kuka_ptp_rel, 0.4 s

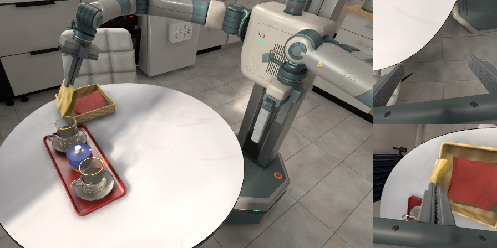R joints 93 54 -88 85 -104 73 -51, 768 -428 864, 44 -4 -90, -89 9 -44, 2. L joints 101 49 -78 131 108 -100 -6, 439 218 929, 0 0 -100, -100 0 0, 128. Torso joints 540. Camera 1058 428 1409, -58 -50 -64, -72 69 11

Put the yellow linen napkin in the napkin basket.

R: PTP_REL {A1 -1.00, A2 2.54, A3 -0.22, A4 5.08, A5 -2.22, A6 -1.20, A7 3.01}
R: GRIP(4.3)
